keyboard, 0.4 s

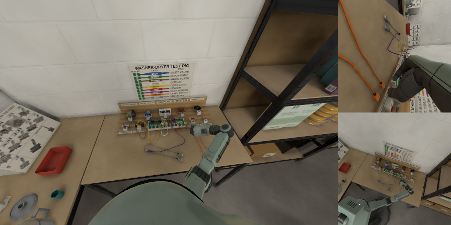R 204 749 530, -14 69 71, -98 -2 -18, 14, tips 20 33 149, 21 79 150, 8 52 90, -13 49 79. Base. Head -17 46. Camera 1627, 0 72 70, 100 0 0

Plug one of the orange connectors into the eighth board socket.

> a1 f15 w6 q4
